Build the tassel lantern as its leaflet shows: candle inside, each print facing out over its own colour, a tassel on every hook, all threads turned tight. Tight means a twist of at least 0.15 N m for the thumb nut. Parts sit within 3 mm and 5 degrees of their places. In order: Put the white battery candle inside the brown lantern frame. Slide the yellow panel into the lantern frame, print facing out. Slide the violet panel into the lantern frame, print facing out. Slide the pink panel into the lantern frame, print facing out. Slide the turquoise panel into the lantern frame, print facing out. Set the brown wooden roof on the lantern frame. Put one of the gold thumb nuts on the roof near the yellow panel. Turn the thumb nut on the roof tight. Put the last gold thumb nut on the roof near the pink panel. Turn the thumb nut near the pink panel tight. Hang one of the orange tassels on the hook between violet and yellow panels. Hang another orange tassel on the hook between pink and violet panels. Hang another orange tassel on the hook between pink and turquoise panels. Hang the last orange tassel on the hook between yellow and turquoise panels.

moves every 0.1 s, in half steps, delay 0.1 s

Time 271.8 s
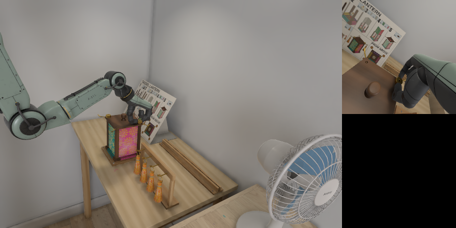C522 R475615491503600503588496548009t523536628i524574631m508554576r486552568e392583411

R498500502498554498500t500502499i500497499
R498500502498528498500t500501500i500499500
Rt500499500i500501500
hold
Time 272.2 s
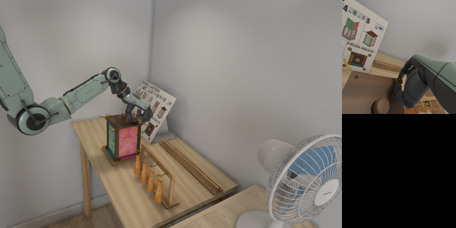C522 R474615491505600501599495513009t522536628i524575631m508554576r486552568e392582416

Rt500498500i500501500
R500500500i500501500
Rt501494501i500504499
Rt500496500i499507499m500499506r500498505
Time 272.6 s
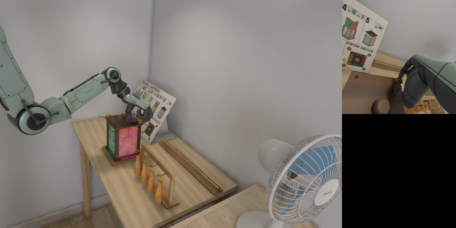C522 R474615491505600501599495513012t522534629i524577631m508554576r486552568e392582416

Rt500498500i499505500m500500507r500497508
Ri499502500m500500507r500497508
R500500500500488500500m500500507r500499506
R502500500500462502500m500499506r500499504
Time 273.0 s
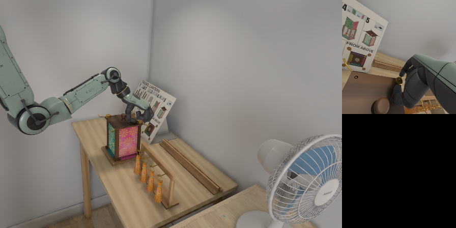C522 R474615491505600501599495514018t522531629i523582631m508554583r486549576e392582416

R502498498500442502500m500499505r500500503
R502496498502436500500
R502496500502436500500
R502498500500438500500
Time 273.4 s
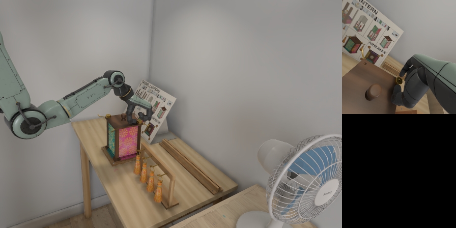C522 R475614491504600502585496553017t522531629i523582630m508553589r486549579e392583411

R502498502500438500500
R502500502502436500500
R502500500502436500500
R502500500502434500500
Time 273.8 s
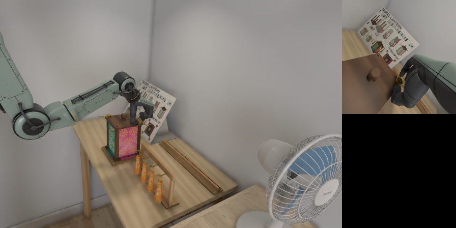C522 R475614492503600503550496586017t522531629i523582630m508553589r486549579e396583410

R502500502500432502500
R502500502500432502500
R502498502500432502500
R502500502500432502500
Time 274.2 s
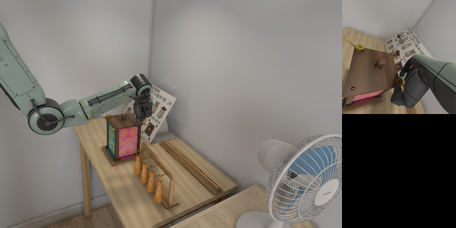C522 R475614492501600504501496600017t522531629i523582630m508553589r486549579e407579414

R500500502500430500500
R500500500500430500500
R500500500498432502500t500501500i500499500
R500500502498432502500t500504500i501496500
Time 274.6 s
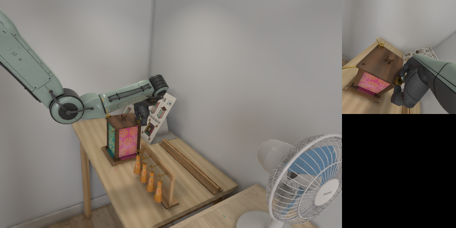C522 R475614492499600504451496587017t522531629i523582630m508553589r486549579e421571421

R499502504500434502500t500508500i501492500
R500502502500456500500t500510500i501490500
R498500500498482500500t500500499i500499499
Rt500500498i500499498m500500497r500500497
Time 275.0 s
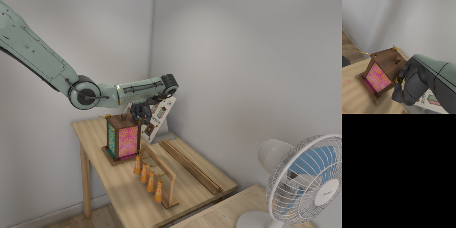C522 R475615493497600503421496561008t522537629i523576631m508553589r486549579e431561429

Rt501502497i501497497m500499496
R500500500500504500500t500502499i500498499r500500496
R502500500500524500500m500500496r500500497
R502500498500552500500i500498500m500500496r500500497
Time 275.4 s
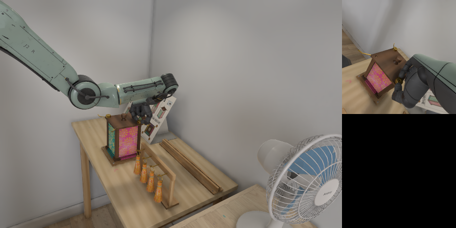C522 R474615493497600502423496563008t523536628i524576630m508552586r486549576e432561430

R501500496500566500500t500502500m500500496r500500497
R501500496502568498500m500500497r500501497
R500500498502570498500t501503499i501497499m500501497r500501497
R500502498500570500500i501496499m500501497r500501497
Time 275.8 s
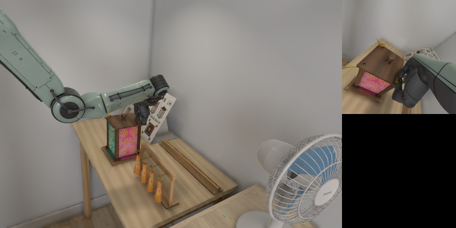C522 R475615492499600504461496592008t522537628i524576630m508552581r486549572e421571421

R500502498500568500500t501504499m500501497r500501497
R500500498500568498500i500496498m500501497
R500500498500568498500r500501498
R498502498500568500500t500505498i500495498r500501499
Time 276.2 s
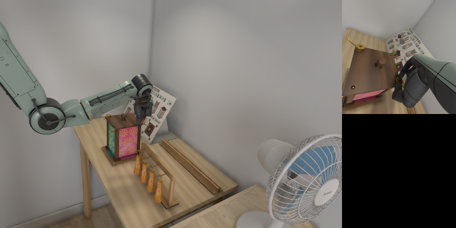C522 R475615492501600504513496599007t522538628i524575630m508554577r486551569e408579414

R498502498500568500500t500505499
R500502498500566498500m500500499
R500502498500564498500
R498502498500562500500
